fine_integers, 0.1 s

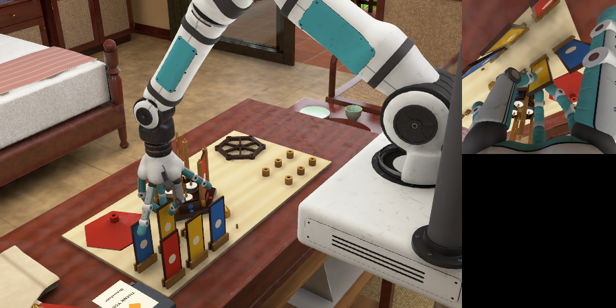R 581 97 131, 1 0 -100, 100 0 1, 22, tips 0 -19 146, 111 -36 131, 11 15 147, -11 16 147, -112 -37 129. Base. Camera -240 844 875, 56 -68 -49, -78 -62 -4
58116,9732,13122,22140,22215,43,2205,0,-1881,14633,11099,-3597,13096,1147,1531,14665,-1095,1570,14667,-11242,-3682,12942,0,0,0

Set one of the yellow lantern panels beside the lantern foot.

58056,9728,13154,22136,22210,58,2203,0,-1873,14578,11348,-3671,12844,1161,1535,14663,-1045,1477,14666,-11278,-3700,12968,0,3,2
